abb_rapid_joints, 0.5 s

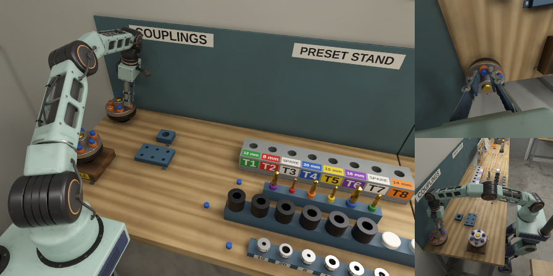R joints -23 63 -26 48 37 75 83, 681 204 112, -2 21 -98, -99 -11 0, 26. Torso joints 405. Base. Camera -225 -414 797, 72 21 -66, 28 -96 -1
MoveAbsJ [-22.6,63.0,-26.2,47.8,37.0,74.6,82.7], vmax, fine, tool0;
g_MoveTo 25.7;
Set_torso [404.9];
Set_base [0.0,0.0,0.0];

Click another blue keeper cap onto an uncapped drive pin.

MoveAbsJ [-22.6,52.2,-26.1,66.0,33.6,70.1,68.5], vmax, fine, tool0;
Set_base [0.1,0.1,0.0];
